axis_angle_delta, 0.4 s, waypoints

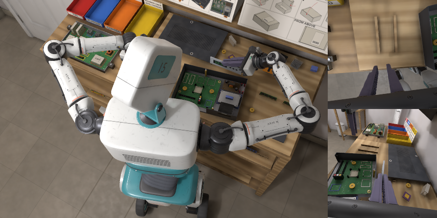R 515 -230 138, 26 77 -58, 95 -32 1, 4. L 421 170 108, -1 0 -100, -25 -97 0, 26. Base. Camera -377 -226 1448, 42 17 -89, 17 -98 -10

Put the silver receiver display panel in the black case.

right position: -13.0 9.3 0.4; rotation: 0.03 0.02 1.00 5.9; gripper: 0.0
left position: 0.0 0.0 -0.1
